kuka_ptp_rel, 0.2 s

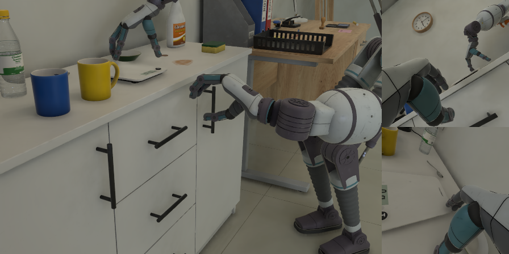R joints 109 39 -94 101 -136 67 -107, 812 -90 843, 0 0 -100, 100 0 0, 119, tips 21 -14 152, 30 130 154, 6 130 155. L joints 28 24 10 93 119 -53 -89, 702 292 776, 62 -61 -50, -34 36 -87, 47, tips 21 -25 153, 30 -92 155, 6 -92 154. Torso joints 411. Camera 1046 1302 1125, -27 -89 -36, -96 29 1

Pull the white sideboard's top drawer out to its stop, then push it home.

R: PTP_REL {A1 -0.01, A2 -0.04, A3 0.00, A4 -0.05, A5 0.01, A6 -0.01, A7 -0.02}
L: PTP_REL {A1 0.88, A2 -1.27, A3 -0.57, A4 -2.16, A5 -0.29, A6 -0.58, A7 -1.82}
L: GRIP(40.1)
L: SET_thumb({thumb_x 0.7, thumb_y -4.4, thumb_z -0.3})
L: SET_index({index_x 0.0, index_y 4.5, index_z 0.8})
L: SET_middle({middle_x 0.0, middle_y 5.1, middle_z 0.0})
